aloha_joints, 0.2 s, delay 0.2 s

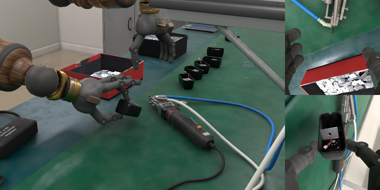R joints 28 -11 49 54 -52 -90, 688 60 60, 43 77 -47, 13 46 88, 34, tips 0 -27 145, 23 78 145, 0 25 146, -23 78 145. L joints 42 -2 62 -6 -102 63, 683 233 147, 4 8 -100, -45 -89 -9, 93, tips 0 57 145, 23 -54 147, 0 -55 147, -23 -54 147. Torso joints 808. Camera 1151 -625 447, -46 80 -39, 86 51 3
[0.739, -0.039, 1.088, -0.108, -1.786, 1.107, 0.74, 0.000, 0.057, 0.145, 0.023, -0.054, 0.147, 0.000, -0.055, 0.147, -0.023, -0.054, 0.147, 0.491, -0.194, 0.856, 0.944, -0.908, -1.569, 0.27, 0.000, -0.027, 0.145, 0.023, 0.078, 0.145, 0.000, 0.025, 0.146, -0.023, 0.078, 0.145, 0.808]

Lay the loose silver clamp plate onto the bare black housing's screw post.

[0.738, -0.039, 1.090, -0.109, -1.787, 1.107, 0.74, 0.000, 0.056, 0.145, 0.023, -0.054, 0.147, 0.000, -0.054, 0.147, -0.023, -0.055, 0.147, 0.482, -0.192, 0.757, 1.245, -0.830, -2.371, 0.15, 0.000, -0.014, 0.141, 0.023, 0.078, 0.144, 0.000, 0.006, 0.140, -0.023, 0.078, 0.145, 0.808]
